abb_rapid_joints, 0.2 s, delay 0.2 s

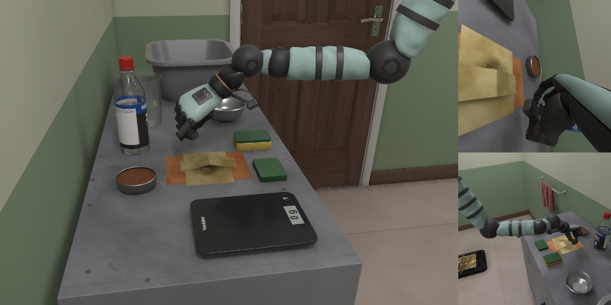R joints 39 16 80 -23 -47 -45, 516 -322 61, 18 -53 -83, 95 33 -1, 11, tips 14 27 109, 22 61 110, 5 44 63, -12 42 56, -28 40 51. Torso joints 414. Base. Camera 880 544 480, -44 -78 -45, -87 49 1
MoveAbsJ [38.7,15.8,80.1,-23.3,-47.4,-45.2], vmax, fine, tool0;
g_MoveTo 10.6;
Set_thumb [14.4,27.1,108.5];
Set_index [22.1,61.0,109.5];
Set_middle [5.0,44.4,63.3];
Set_ring [-11.7,42.2,55.8];
Set_little [-27.6,39.6,51.3];
Set_torso [414.1];
Set_base [0.0,0.0,0.0];

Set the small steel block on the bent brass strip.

MoveAbsJ [32.1,11.9,84.7,-16.9,-52.1,-45.1], vmax, fine, tool0;
g_MoveTo 0.0;
Set_thumb [15.7,33.8,105.9];
Set_index [21.2,54.2,106.9];
Set_middle [5.0,44.6,63.0];
Set_ring [-11.5,41.6,56.2];
Set_little [-27.4,39.8,51.0];
Set_base [0.0,0.1,0.0];
